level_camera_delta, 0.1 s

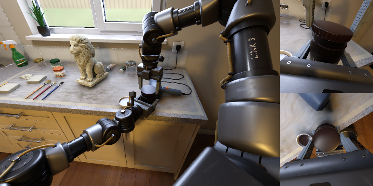R 45 349 507, 0 100 0, 88 0 -47, 79. L 48 414 511, 52 13 85, 85 0 -52, 81. Camera 478, 0 59 80, 100 0 0

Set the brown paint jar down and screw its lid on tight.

R500504499500500500491 L500499500500500500491
